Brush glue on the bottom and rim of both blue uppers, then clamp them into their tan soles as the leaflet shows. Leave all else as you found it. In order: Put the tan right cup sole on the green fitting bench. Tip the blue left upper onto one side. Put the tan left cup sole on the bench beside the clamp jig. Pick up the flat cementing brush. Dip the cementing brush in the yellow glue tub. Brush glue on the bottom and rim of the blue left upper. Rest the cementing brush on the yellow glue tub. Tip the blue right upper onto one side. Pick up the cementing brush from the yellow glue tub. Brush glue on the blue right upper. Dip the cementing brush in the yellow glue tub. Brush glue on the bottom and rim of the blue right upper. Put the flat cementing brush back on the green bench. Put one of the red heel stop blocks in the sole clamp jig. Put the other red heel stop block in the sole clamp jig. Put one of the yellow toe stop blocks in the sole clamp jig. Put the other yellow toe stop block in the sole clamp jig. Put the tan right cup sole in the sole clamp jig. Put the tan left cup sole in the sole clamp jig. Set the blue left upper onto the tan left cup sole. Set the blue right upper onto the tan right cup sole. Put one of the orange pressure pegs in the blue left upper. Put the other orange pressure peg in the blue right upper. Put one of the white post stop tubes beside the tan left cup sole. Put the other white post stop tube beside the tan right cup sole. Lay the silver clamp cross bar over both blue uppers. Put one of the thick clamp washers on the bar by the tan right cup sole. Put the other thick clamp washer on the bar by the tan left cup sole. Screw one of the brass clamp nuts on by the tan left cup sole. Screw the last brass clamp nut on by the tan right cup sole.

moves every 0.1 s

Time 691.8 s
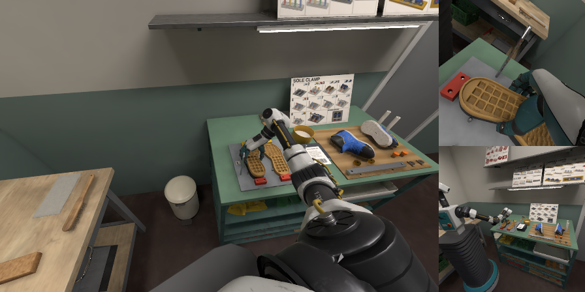C546 R538657379501599487402499482063t515504625i521581625m504583625r488585622l473588610e565606314 E470545

R500504498
R500504498
R500504498
R499503499
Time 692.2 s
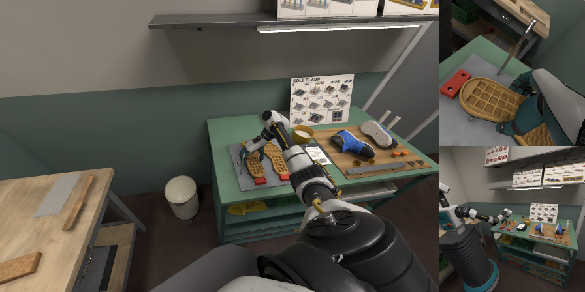C546 R539659379501599487402499482063t515504625i521581625m504583625r488585622l473588610e564606314 E470545

R499503499
R500503499
R500504498
R500504498
